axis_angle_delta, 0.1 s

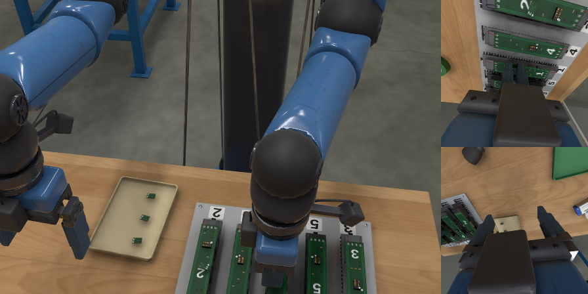R 613 -177 991, 0 0 -100, 0 -100 0, 94. L 557 123 916, -1 0 -100, -100 -5 1, 11. Camera 931 129 1519, -70 -15 -70, -20 98 -1

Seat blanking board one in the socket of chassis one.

left position: 0.0 0.0 0.0; gripper: 0.0
